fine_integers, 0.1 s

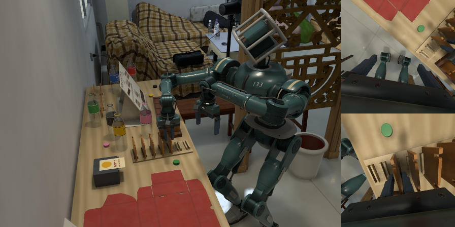R 486 -176 79, 0 0 -100, 92 -40 0, 22. L 413 26 206, 0 0 -100, 0 -100 0, 110. Base. Camera 1281 943 971, -51 -71 -48, -80 60 -4
48635,-17577,7856,-26262,-17213,59,2228,41324,2551,20589,31412,31,-1,11000,0,0,0

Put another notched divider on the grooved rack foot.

48634,-17577,7556,-26262,-17214,33,2228,41336,2523,20605,31412,30,0,11000,-6,3,0
